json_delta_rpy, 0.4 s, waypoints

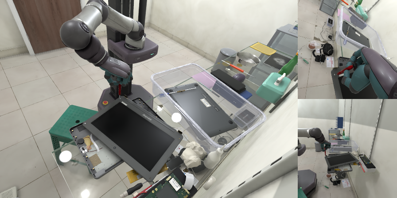R 476 -392 92, 4 4 -100, 49 87 5, 0, tips 18 35 107, 19 55 108, 7 45 63, -11 44 56, -22 42 51. Camera 878 -664 503, -48 53 -70, 65 75 12

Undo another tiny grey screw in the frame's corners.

{"arm": {"position": {"x": -1.1, "y": -3.1, "z": 1.9}, "rotation": {"roll": -0.6, "pitch": 1.0, "yaw": -37.1}, "thumb": {"thumb_x": 0.3, "thumb_y": 4.9, "thumb_z": -2.1}, "index": {"index_x": 1.4, "index_y": -4.3, "index_z": -2.5}, "middle": {"middle_x": 0.0, "middle_y": 0.1, "middle_z": 0.0}, "ring": {"ring_x": -0.2, "ring_y": 0.1, "ring_z": -0.3}, "little": {"little_x": 0.4, "little_y": 0.0, "little_z": 0.0}}}
